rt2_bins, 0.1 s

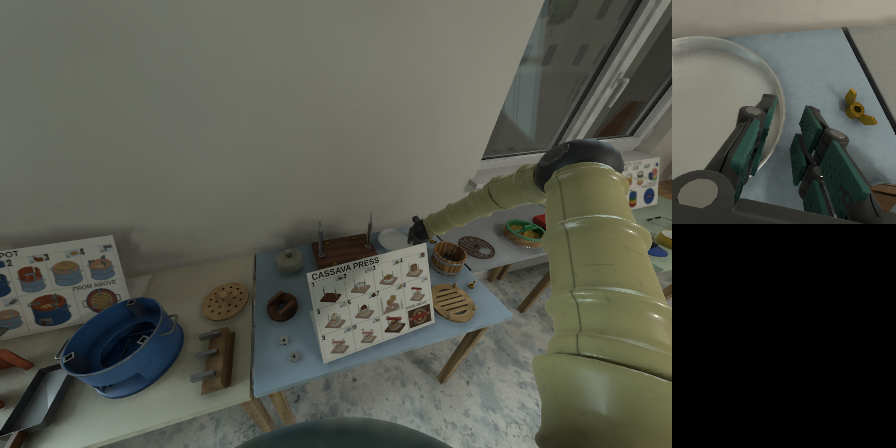R 912 -513 60, 61 -26 -75, -39 -92 0, 26. Base. Camera 138 -14 779, 79 -11 -60, -14 -99 0

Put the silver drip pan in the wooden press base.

0 132 126 124 128 128 128 196 128 128 128
